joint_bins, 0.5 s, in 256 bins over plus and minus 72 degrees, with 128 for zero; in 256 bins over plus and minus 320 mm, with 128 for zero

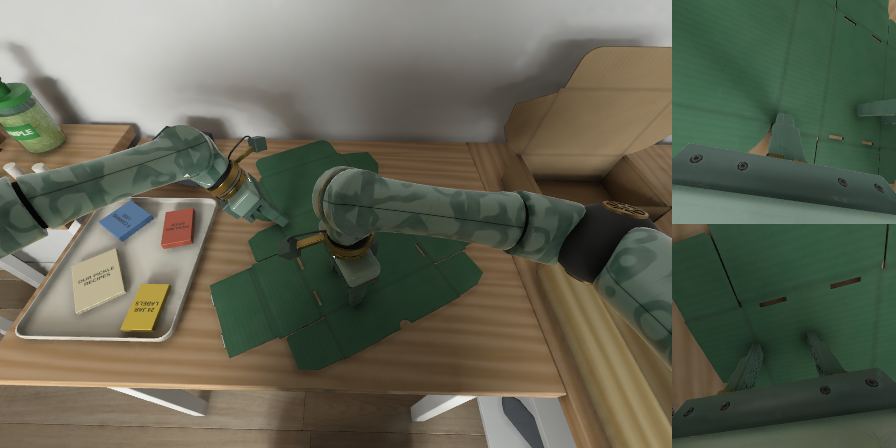R joints 75 16 -83 103 105 -117 8, 419 -17 15, 0 0 -100, 90 43 0, 60. L joints 78 38 -83 83 119 -66 -7, 558 110 19, 3 -58 -82, -87 -42 26, 0. Torso joints 262. Base. Head 0 52. Camera 173 0 490, 62 0 -78, 0 -100 0

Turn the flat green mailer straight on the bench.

129 122 124 126 125 132 153 138 129 113 132 103 143 108 105 0 128 128 128 128 128 128
